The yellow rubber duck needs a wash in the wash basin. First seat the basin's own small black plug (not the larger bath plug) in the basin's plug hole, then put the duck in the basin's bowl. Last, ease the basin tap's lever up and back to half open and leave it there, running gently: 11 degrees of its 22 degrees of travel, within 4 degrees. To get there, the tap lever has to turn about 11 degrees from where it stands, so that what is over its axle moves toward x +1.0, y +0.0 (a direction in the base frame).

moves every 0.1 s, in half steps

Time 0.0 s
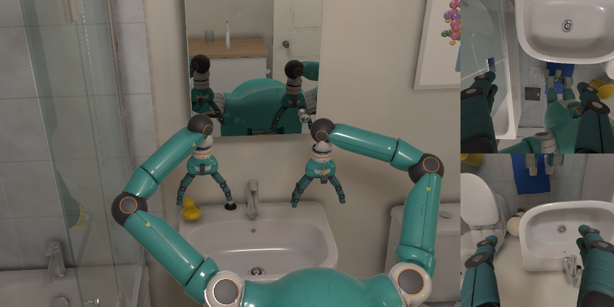C528 R562722591500600500400500496126t500425646i512574647m488574647e629683566 L474715584499600500600501505126t500575645i512426647m488426647e429691537

Lt500499500i500501500m500501500
L500504506t500491500i500509500m500509500
L498508515503498500500t500488500i500512500m500512500
L498520534506496500500t500489500i500511500m500511500
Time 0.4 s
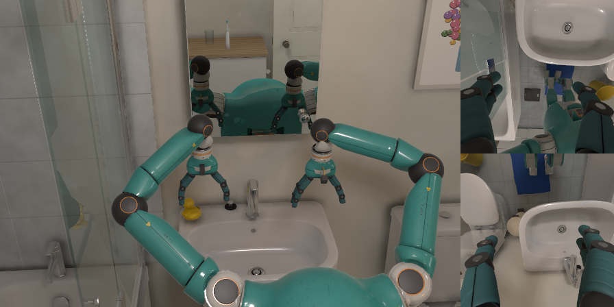C528 R562722590500600500400500496126t500425646i512574647m488574647e629683566 L474716587499600501600501506112t500566646i512436647m488436647e429691537

L497532554509494498500t500491500i500511500m500511500
L494542569511494498500t500493500i500511500m500511500
L494550580513492499500t500494500i500511500m500511500
L493554586514490498500t500494500i500511500m500511500
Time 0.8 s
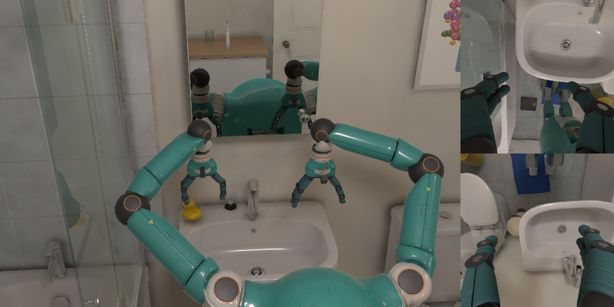C528 R562722590500600500400500496126t500425646i512574647m488574647e629683566 L473724600500600507599499510094t500558646i512447647m488447647e430694542

L493554589514490498500t500494500i500511500m500511500e510514526
L493554589516490500500t500493500i500511500m500511500e513510526
L496554589517492498500t500492500i500511500m500511500e514512528
L500554588517492498500t500491500i500512500m500512500
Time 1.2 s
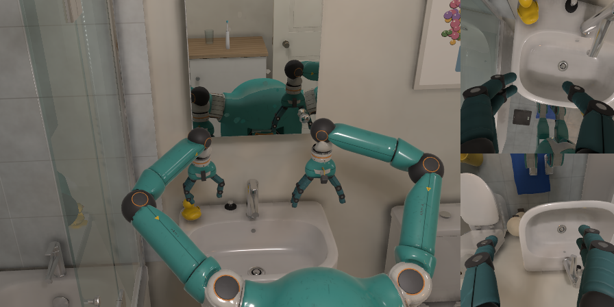C528 R562722590500600500400500496126t500425646i512574647m488574647e629683566 L472737621501598519598496517071t500549646i512461647m488461647e433697548

L503556588516490497500t500491500i500512500m500512500
L507554587516490497500t500491500i500512500m500512500
L510556587517490498500t500491500i500506500m500506500
L517556586517490498500t500489500i500505500m500505500
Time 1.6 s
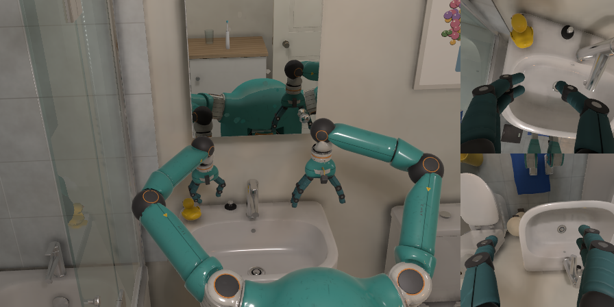C528 R562722590500600500400500496126t500425646i512574647m488574647e629683566 L474749640500596530597492524049t500538646i512472647m488472647e438702557

L522556585516490500500t500488500
L526556584516490500500t500497499i500505499m500505499
L530558583516492497500t500489497i500510498m500510498
L533556580516492497500t500496499i500502499m500502499e550530544
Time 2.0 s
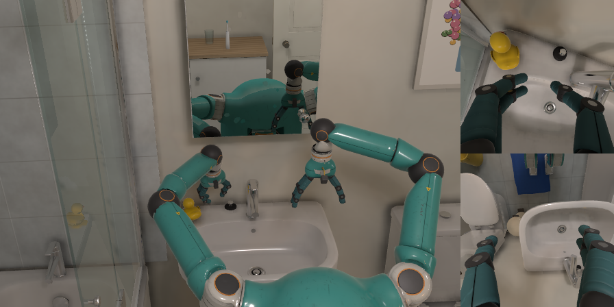C528 R562722590500600500400500496126t500425646i512574647m488574647e629683566 L479762658500592539595488529032t500528645i512479646m488479646e447709567

L538556579517490498500t500497500i500497500m500497500e557528543
L536552575516490500500
L531548566513492499500
L524536551511494498500
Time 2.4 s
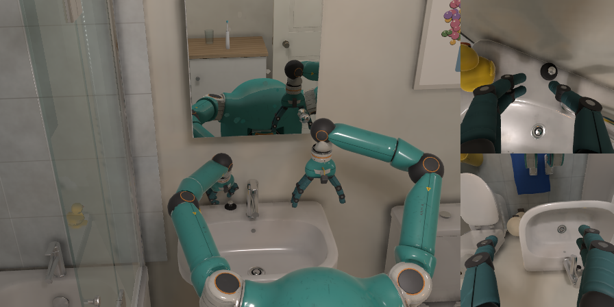C528 R562722591500600500400500496126t500425646i512574647m488574647e629683566 L486771672498588547593485533035t500527645i512475646m488475646e460716575

L516522534509496498500
L510510518
hold
hold
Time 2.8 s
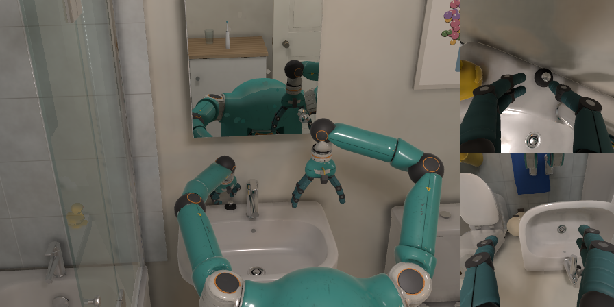C528 R562722591500600500400500496126t500425646i512574647m488574647e629683566 L488775677498587550592483534036t500527645i512474646m488474646e464720578

L500500500
hold
L504502505
L509506511
L516514521
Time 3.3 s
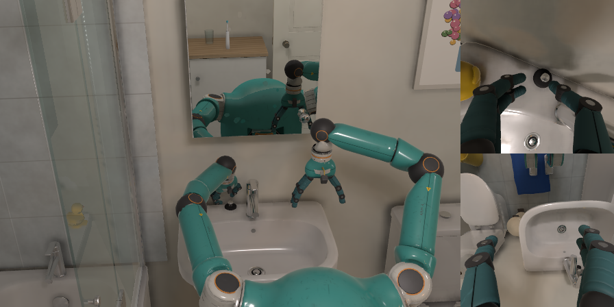C528 R562722590500600500400500496126t500425646i512574647m488574647e629683566 L489775678498587550592483534036t500527645i512474646m488474646e466720579

L524524530
L521530527
L513530518
L505526509
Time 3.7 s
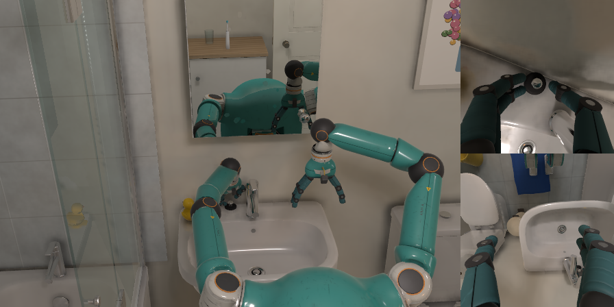C528 R562722591500600500400500496126t500425646i512574647m488574647e629683566 L493781683498587549592483534036t500527645i512474646m488474646e476727582

L501522504
L500514503
hold
hold
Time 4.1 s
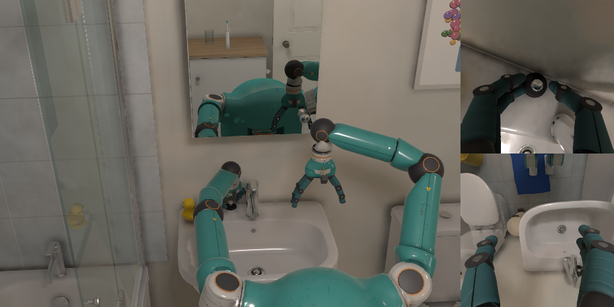C528 R562722590500600500400500496126t500425646i512574647m488574647e629683566 L493784684498587550592483534036t500527645i512474646m488474646e477729582

Lm500499500
Lt500496500i500504500
hold
Lt500496500
Lt500496500i500504500
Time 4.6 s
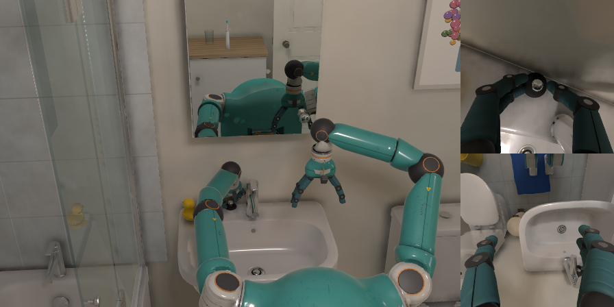C528 R562722590500600500400500496126t500425646i512574647m488574647e629683566 L493784684498587550592483534031t500523645i512478646m488473646e477729582

Lt500496500i500504500
Lt500496500
Lt500496500i500504500
Lt500496500i500504500
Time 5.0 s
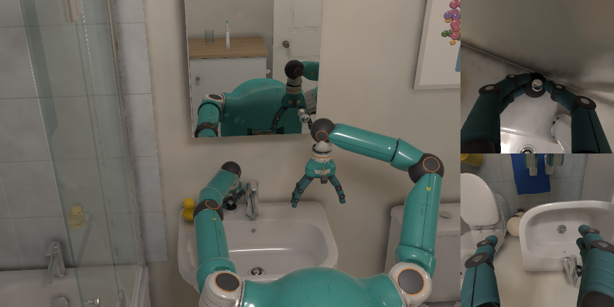C528 R562722590500600500400500496126t500425646i512574647m488574647e629683566 L493784684498587550592483534024t500519645i512482646m488473646e477729582

Lt500496500
Lt500501500i500504500
Li500504500
Li500504500
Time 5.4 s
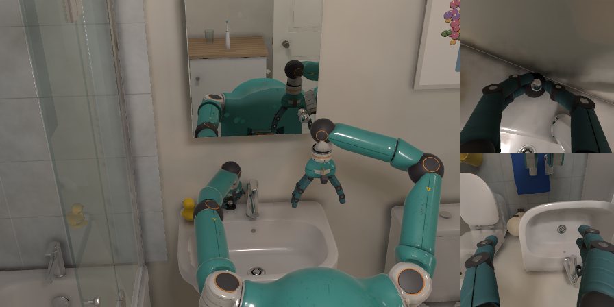C528 R562722590500600500400500496126t500425646i512574647m488574647e629683566 L493784684498587550592483534022t500519645i512485646m488472646e477729582

Li500504500
Li500504500
Li500504500
Lt500497499i500501499m500502500
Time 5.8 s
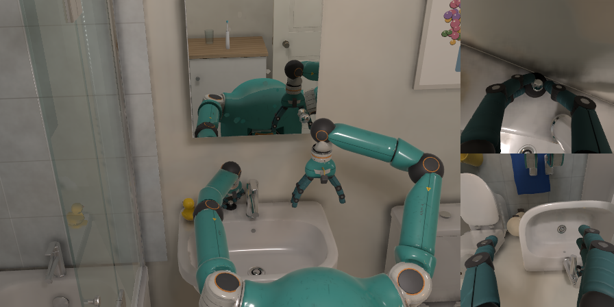C528 R562722590500600500400500496126t500425646i512574647m488574647e629683566 L493784684498587550592483534022t500520645i512488647m488472646e477729582

Lt500494498i500502498m500504499
Lt500495499i500501499m500503500
Li500503499
Lt500496499i500504499m500503500
Lt500495498i500505498m500504499
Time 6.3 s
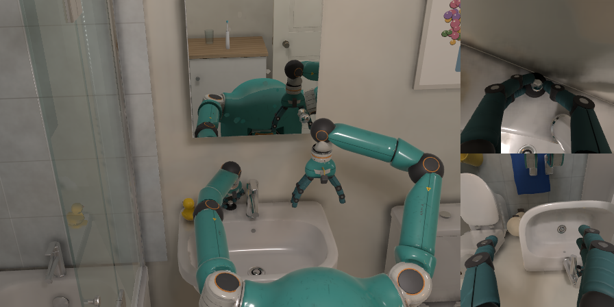C528 R562722590500600500400500496126t500425646i512574647m488574647e629683566 L493784684498587550592483534019t500518645i512488646m488474646e477729582

Li500505498m500505499
Lt500494498i500506498
L497498497m500506498
L493494492
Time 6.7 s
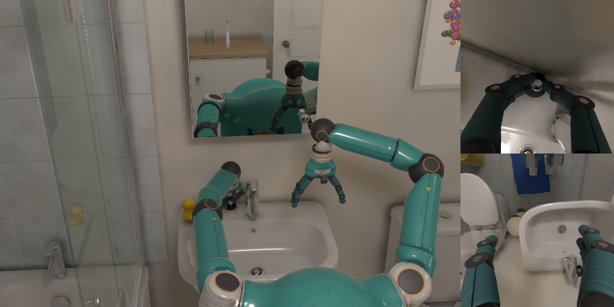C528 R562722591500600500400500496126t500425646i512574647m488574647e629683566 L493783683498587550592483534018t500517645i512488646m488476646e477728582

L489490488t500494498m500505499
L490486485t500494498i500507498
L490484485t500496499i500506498m500500501
L490486485t500498500i500505499m500498501
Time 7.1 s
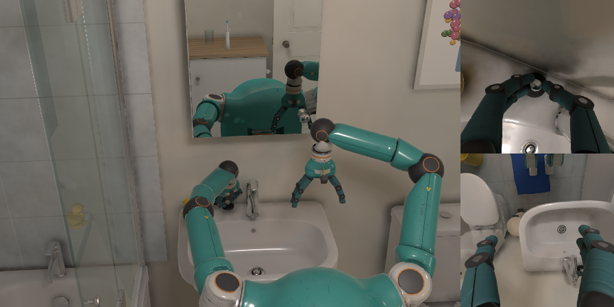C528 R562722590500600500400500496126t500425646i512574647m488574647e629683566 L490781680498587550592483534016t500516645i512488647m488479645e470725580

L494492490
Li500505498
L499500498t500496499i500506498
hold
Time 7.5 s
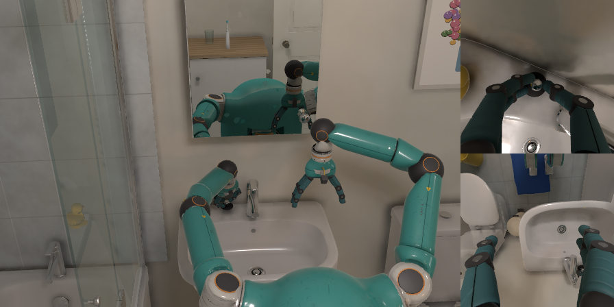C528 R562722591500600500400500496126t500425646i512574647m488574647e629683566 L490780679498587550592483534017t500517645i512488647m488478646e468724579

hold
L497496497
L492490488
L484484469
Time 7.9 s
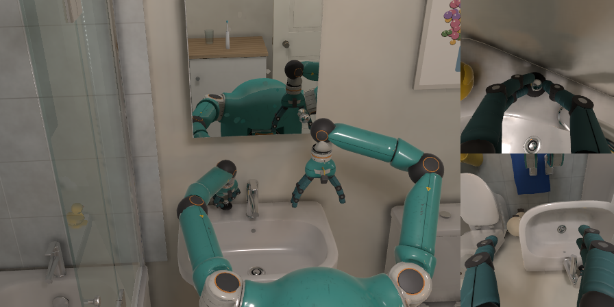C528 R562722591500600500400500496126t500425646i512574647m488574647e629683566 L489779677498587550592483534017t500517645i512488647m488478646e466723579

L475480445
L474484422
L475490408i500506498m500501500
L490508404t500495498i500507497
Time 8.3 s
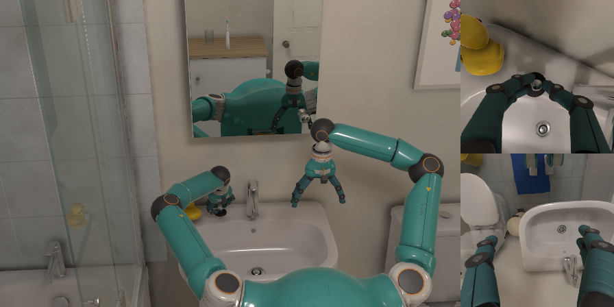C528 R562722590500600500400500496126t500425646i512574647m488574647e629683566 L483776660497586551592483534016t500517645i512488647m488478646e448715569

L510528409t500494498i500508497m500502499
L532550421t500493497i500509497m500503499e473496478
L546564438t500492497m500503499e497506500
L558572451t500493498e513516515
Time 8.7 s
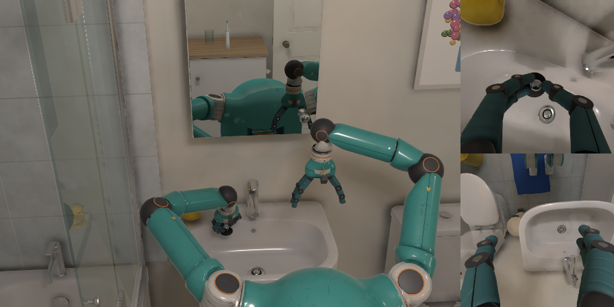C528 R562722590500600500400500496126t500425646i512574647m488574647e629683566 L491787645498586550592483534014t500516645i512488647m488481645e441714564

L561576460t500497500i500507498m500498501e524522524
L563576463t500498500
L563574466
L560572468i500506497
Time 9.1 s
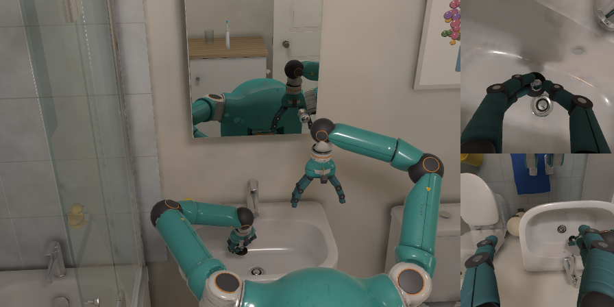C528 R562722590500600500400500496126t500425646i512574647m488574647e629683566 L502801638498586550592483534016t500517646i512489647m488479646e448720570

L554566471t500496498
L544550477
L529532485
L515516492
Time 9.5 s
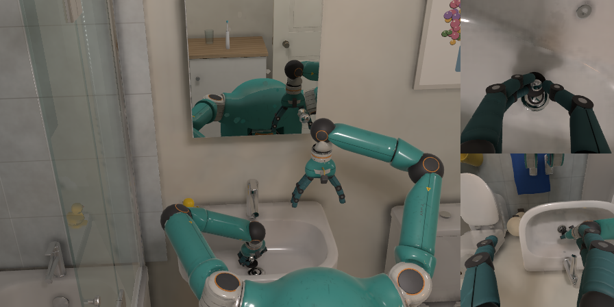C528 R562722591500600500400500496126t500425646i512574647m488574647e629683566 L512813632498586550592483534016t500517645i512489647m488479646e454727575

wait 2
L500500500
L505502496499500498500
L509508489496500498500
L515514481495500497500
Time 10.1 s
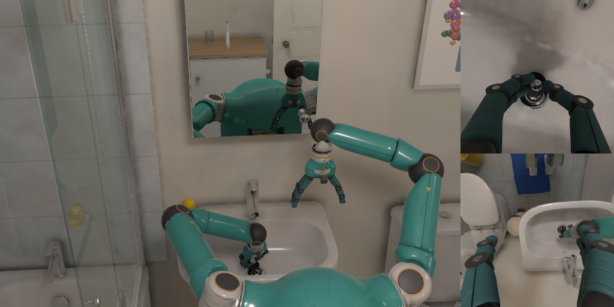C528 R562722590500600500400500496126t500425646i512574647m488574647e629683566 L513814631498587549592482535016t500517645i512489647m488479646e455728575

L518518478495500497500e510504505
L514518482497500497500
L506516492
L500516497
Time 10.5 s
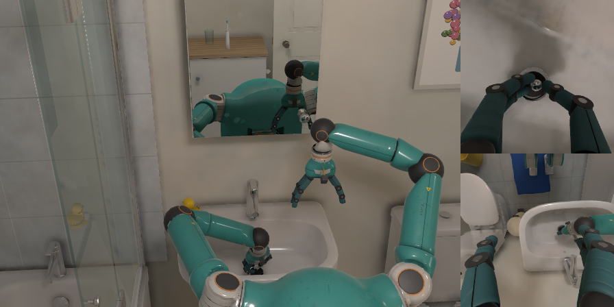C528 R562722590500600500400500496126t500425646i512574647m488574647e629683566 L516818628500588547592482535016t500517645i512489647m488479646e456730576

L500510500
Lt500495498i500506498
L500508500t500494498i500507498m500501500
Lt500493498
Lt500492497i500508497m500502500
Lt500493498i500506498
Lt500498499i500502499m500501500
L499506498t500501500i500499500m500499500
Lt500503500i500498500m500497500
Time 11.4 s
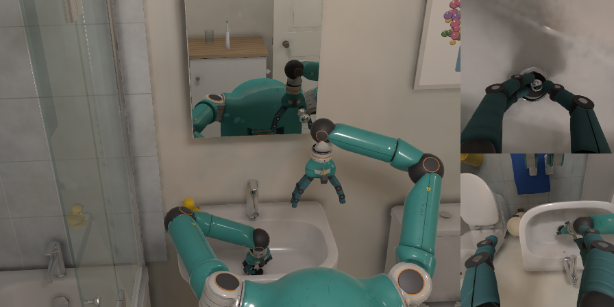C528 R562722590500600500400500496126t500425646i512574647m488574647e629683566 L516818628500588547592482535017t500518645i512488647m488480645e456730576

L500504500t500504500i500497500m500495500
Lt500505500i500495500m500494501
L499500498t500512500i500481500m500483502
L499490498t500519500i500475500m500470502
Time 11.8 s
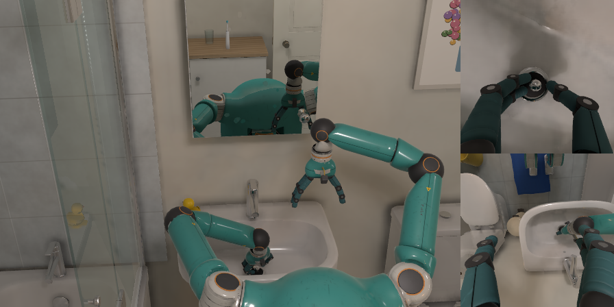C528 R562722590500600500400500496126t500425646i512574647m488574647e629683566 L516818628500588547592481535033t500526646i512478647m488474645e456730576

L496476501m500466501
L487454503498500501500m500479500
L473436508498498501500m500499500
L451430517497498503500m500510500e466452477
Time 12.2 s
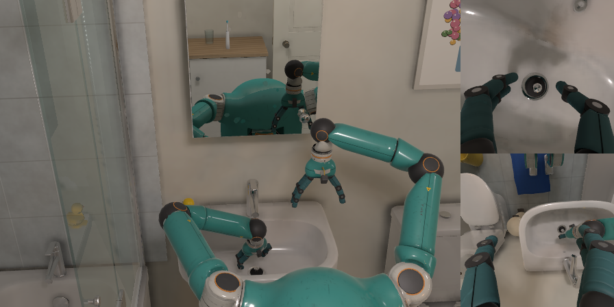C528 R562722590500600500400500496126t500425646i512574647m488574647e629683566 L512807629499589546592482536067t500539645i512461647m488450647e453725574

L429434525497496505500m500513500e464454471
L419436529497496505500e460458466
L419438532497496505500
L418440535497496505500
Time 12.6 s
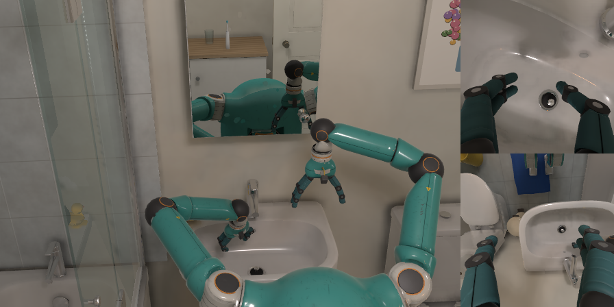C528 R562722590500600500400500496126t500425646i512574647m488574647e629683566 L495794635494590544591487539062t500540645i512461647m488460646e445716567

L418442537495496507500
L419442542495496507500
L421444543497496505500
L421444546497496505500
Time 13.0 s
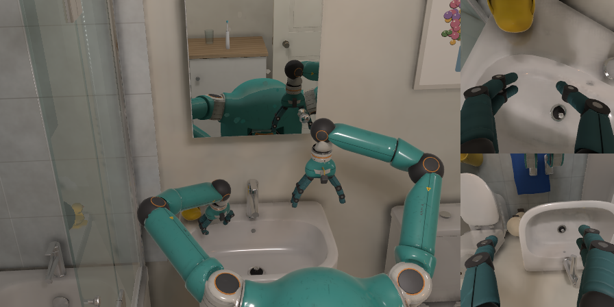C528 R562722590500600500400500496126t500425646i512574647m488574647e629683566 L480783643490590541591492541062t500540645i512461647m488460646e440712563

L423446549497496505500
L426448555497496505500
L428452558495496507500
L438462563495496507500
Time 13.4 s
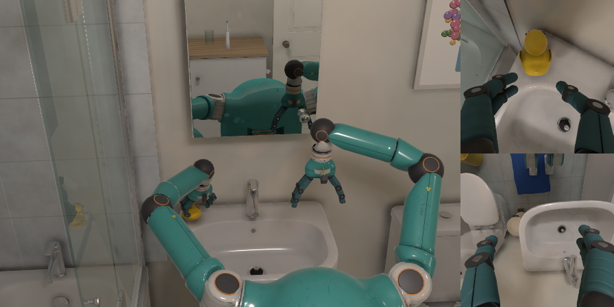C528 R562722590500600500400500496126t500425646i512574647m488574647e629683566 L461771656485592537590497544062t500540645i512461647m488461646e442712564

L455476564498498507500
L473490551500498506500
L485496534
L493498517
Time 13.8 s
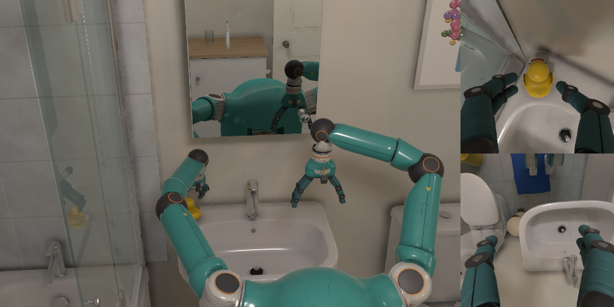C528 R562722591500600500400500496126t500425646i512574647m488574647e629683566 L456768666482592536589500545062t500540645i512461647m488461646e452715571

hold
hold
hold
L495504510
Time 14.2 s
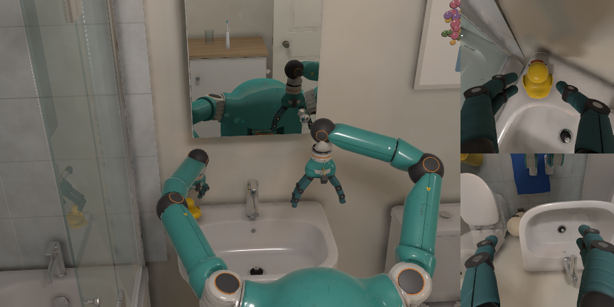C528 R562722590500600500400500496126t500425646i512574647m488574647e629683566 L456768666482591536589500545062t500540645i512461647m488461646e452715572

L492510518
L492522521
L493528519
L493530514
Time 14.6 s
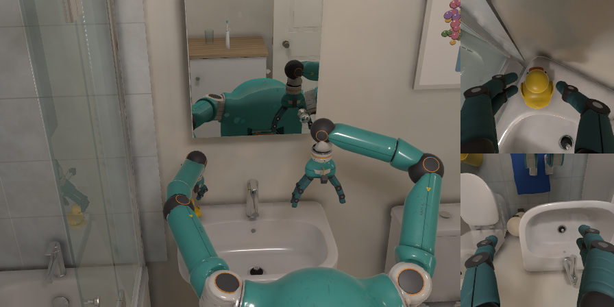C528 R562722591500600500400500496126t500425646i512574647m488574647e629683566 L454772670482591536589500545062t500540645i512461647m488461646e456719575

L497522508
L498512504
hold
L500500500
hold
Lt500496500i500504500m500504500
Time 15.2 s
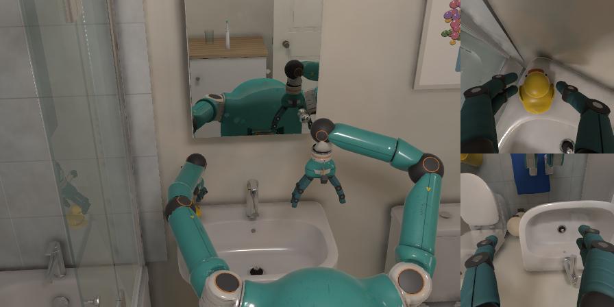C528 R562722590500600500400500496126t500425646i512574647m488574647e629683566 L454775671482591536589500545062t500540645i512461647m488461646e457721575

Lt500495500i500505500m500505500
Li500505500m500505500
Lt500495500i500505500m500505500
Lt500495500i500505500m500505500
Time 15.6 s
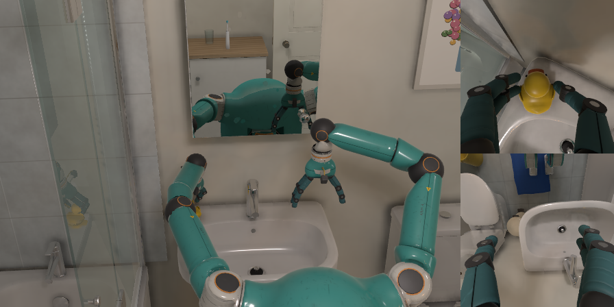C528 R562722590500600500400500496126t500425646i512574647m488574647e629683566 L454775671482591536589500545050t500534646i512466647m488466646e457721575

Lt500495500i500505500m500505500
Lt500495500i500505500m500505500
Lt500495500i500505500m500505500
Lt500495500i500505500m500505500
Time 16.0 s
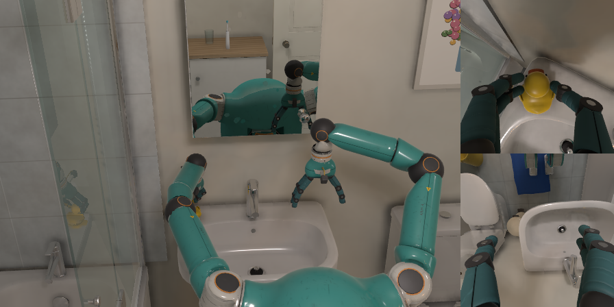C528 R562722590500600500400500496126t500425646i512574647m488574647e629683566 L454775671482591536589500545039t500528646i512472647m488472646e457721575

Lt500495500i500505500m500505500
Lt500499500i500505500m500500501
Li500505500m500499500
Lt500497499i500502499m500502499
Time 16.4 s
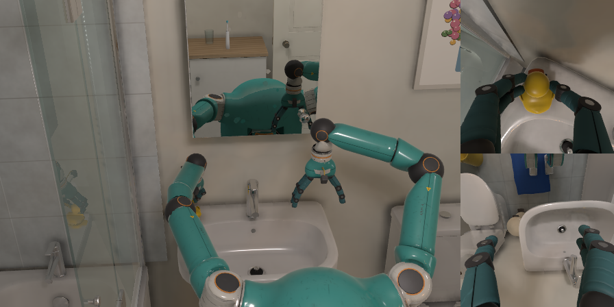C528 R562722590500600500400500496126t500425646i512574647m488574647e629683566 L454775671482591536589500545036t500528646i512476647m488472647e457721575

Lt500492498i500504499m500506499
Lt500491498m500506499
Lt500491498i500506499m500507499
Lt500491497i500506498m500507498
Lt500491497i500507498m500508498
Lt500490497
L500498500i500507498
L500488494
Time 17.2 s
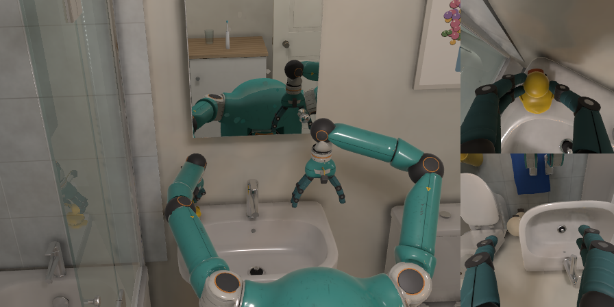C528 R562722591500600500400500496126t500425646i512574647m488574647e629683566 L454775671482591536589500545034t500525645i512476647m488473647e457721575

L507476486i500508498m500508498
L522466467t500489497e472456477
L541464450m500509498e462448466
L561472436
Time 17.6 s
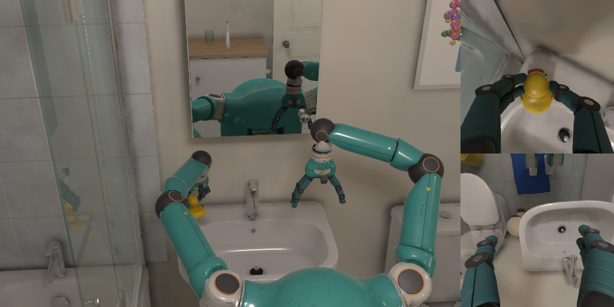C528 R562722590500600500400500496126t500425646i512574647m488574647e629683566 L460768663481591537589500545033t500525645i512476647m488473647e452713571

L574488430t500487496i500509497m500510497
L580510430
L578532431
L572554437m500510498
